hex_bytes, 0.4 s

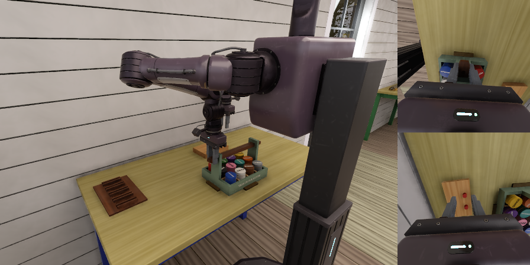R 143 422 1184, 0 100 0, 60 0 -80, 36. L 56 440 807, 0 100 0, -60 0 80, 23. Base. Camera 575, 0 37 93, 100 0 0

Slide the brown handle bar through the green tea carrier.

7157FA92D800800800AD5800800800800800800FFF800800800
